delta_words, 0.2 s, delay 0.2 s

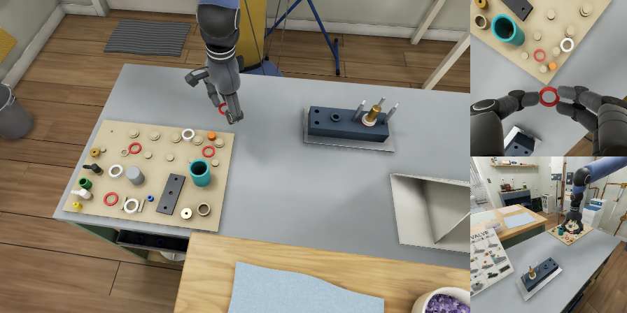R -38 571 459, -1 100 0, -42 0 91, 27, tips 0 -26 159, 15 23 160, -15 24 160. Base. Camera 704, -2 88 48, 100 2 0

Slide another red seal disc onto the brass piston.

R right 100 up 18 away 3 cw 8 close 15t500506497i500496498m500495498 B500500500
